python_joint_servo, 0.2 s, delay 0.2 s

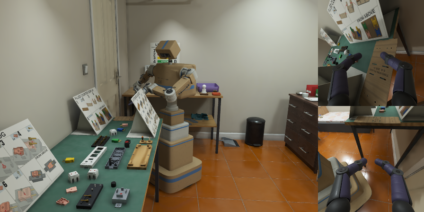R joints -45 60 13 139 -28 1 136, 264 -214 43, 48 74 -46, 81 -58 -9, 18, tips 0 -18 146, 0 17 147. L joints 62 8 -78 105 -15 -98 141, 512 33 127, 89 2 -46, -29 -74 -60, 45, tips 0 31 146, 0 -31 146. Torso joints 416. Base. Camera 1580 1735 587, -61 -75 -24, -78 63 0
right.servo_j([-0.792, 1.046, 0.219, 2.418, -0.480, 0.009, 2.373])
right.gripper.move(0.018)
right.move_thumb(0.000, -0.018, 0.146)
right.move_index(0.000, 0.017, 0.147)
left.servo_j([1.078, 0.144, -1.357, 1.830, -0.263, -1.704, 2.462])
left.gripper.move(0.045)
left.move_thumb(0.000, 0.031, 0.146)
left.move_index(0.000, -0.031, 0.146)
torso.move(0.416)
base.move(0.000, 0.000, 0.000)

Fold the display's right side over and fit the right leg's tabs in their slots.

right.servo_j([-0.651, 0.802, 0.011, 2.328, -0.386, -0.052, 2.354])
right.move_index(0.000, 0.016, 0.146)
left.servo_j([1.018, 0.231, -1.389, 1.806, -0.145, -1.696, 2.650])
left.move_index(0.000, -0.031, 0.147)
